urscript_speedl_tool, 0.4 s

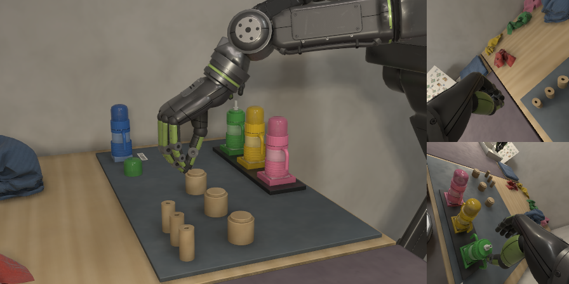R 61 271 1433, -2 100 -2, -51 -3 -86, 55, tips 15 12 125, 21 82 126, 4 81 126, -13 81 121, -29 82 110. L -47 253 757, 0 100 1, 98 0 19, 0, tips 15 -41 124, 21 -51 126, 4 -50 125, -13 -51 122, -28 -53 110. Base. Camera 470, 0 28 96, 100 1 0

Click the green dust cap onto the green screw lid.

speedl(in_tool([-0.100, 0.177, 0.029, 0.02, 0.00, 0.37]), a=5) # right
rq_move(89) # right
set_thumb([0.000, 0.000, 0.000]) # right
set_index([0.000, 0.000, 0.000]) # right
set_middle([0.000, 0.005, 0.000]) # right
set_ring([0.000, 0.000, 0.000]) # right
set_little([0.001, 0.007, -0.002]) # right
speedl(in_tool([0.000, -0.002, 0.001, 0.00, 0.00, 0.00]), a=5) # left
rq_move(255) # left
set_thumb([0.000, 0.000, 0.000]) # left
set_index([0.000, 0.000, 0.000]) # left
set_middle([0.000, 0.000, 0.000]) # left
set_ring([0.000, 0.000, 0.000]) # left
set_little([0.000, 0.000, 0.000]) # left
set_base([0.000, 0.000, 0.000])
